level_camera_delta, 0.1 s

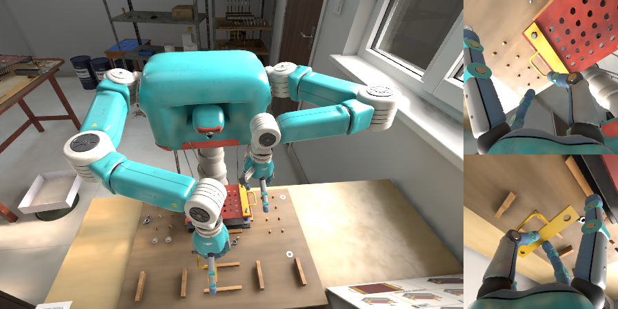R -47 570 240, 1 100 -7, 100 0 9, 10, tips 0 -11 121, 83 0 118, 0 12 121, -84 0 118. L 79 531 438, -2 100 0, -98 -2 -20, 32, tips 0 23 123, 97 0 108, 0 -23 123, -97 0 108. Base. Camera 671, 0 67 74, 100 -1 0

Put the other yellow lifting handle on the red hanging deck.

R481476540500500500490t500513492i496500502m500481488r503500502 L534501515500489499499m500500500r500500500 B500500500
